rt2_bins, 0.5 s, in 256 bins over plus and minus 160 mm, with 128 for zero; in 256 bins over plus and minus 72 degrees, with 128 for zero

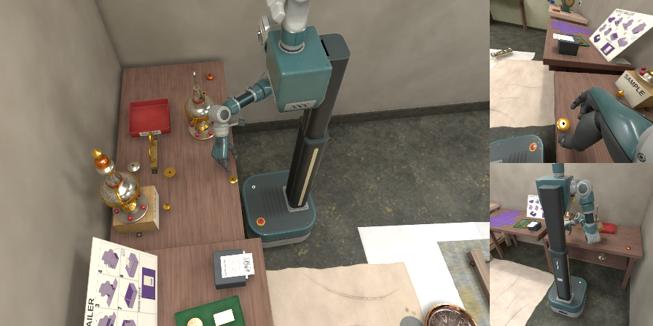R 262 61 829, -34 19 -92, 50 86 -1, 37, tips 15 11 124, 15 82 125, 6 44 74, -10 40 66, -21 39 60. Base. Camera 345 866 2165, -9 -51 -86, -99 17 0

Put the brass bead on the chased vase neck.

0 142 137 94 128 127 124 159 128 128 128 128 128 128 128 128 128 128 128 128 128 128 128 128 128 128
